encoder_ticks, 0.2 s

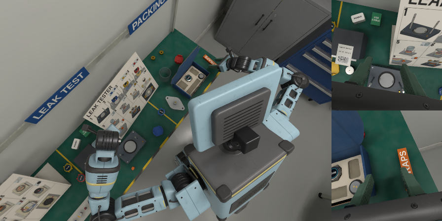R joints 109 75 -75 121 -115 57 36, 561 -334 90, 64 18 -75, 27 -96 0, 56. L joints 144 77 -80 116 -93 107 53, 458 442 235, 31 19 -93, 32 -94 -8, 58. Torso joints 317. Base. Camera 272 278 1003, 18 -18 -97, -52 -85 6
3288,2905,1194,3422,739,2701,2454,56,3685,2927,1136,3365,992,3270,2655,58,317,0,0,2048

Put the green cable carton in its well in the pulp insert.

3279,2929,1202,3365,791,2681,2367,56,3673,2933,1140,3265,956,3301,2559,58,317,0,0,2048
